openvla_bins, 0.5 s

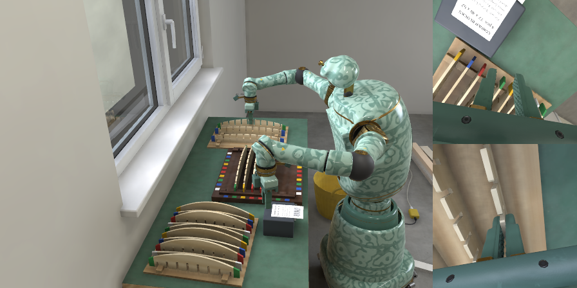R 193 -125 2303, 6 89 45, 20 -45 87, 5. L 174 202 1428, 7 89 44, 20 42 -89, 25. Base. Camera 1001, -6 -89 -45

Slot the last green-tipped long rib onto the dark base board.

126 92 110 128 128 128 0 128 128 128 128 128 128 58 128 128 128
